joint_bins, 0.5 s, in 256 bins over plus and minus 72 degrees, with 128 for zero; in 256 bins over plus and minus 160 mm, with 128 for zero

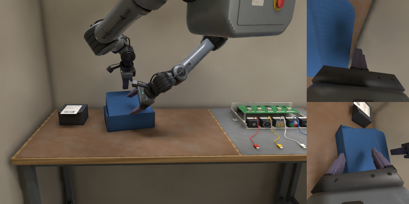R joints 56 6 -118 89 14 -64 -150, 437 131 127, 73 32 -61, 68 -23 69, 80. L joints 55 16 -67 64 -52 -40 1, 635 59 153, 40 -14 -90, 86 -29 43, 0. Torso joints 629. Base. Camera -525 666 522, 78 -53 -33, -56 -83 1

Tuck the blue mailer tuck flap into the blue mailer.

127 126 125 122 130 130 129 255 130 121 128 113 123 132 125 0 128 128 128 128
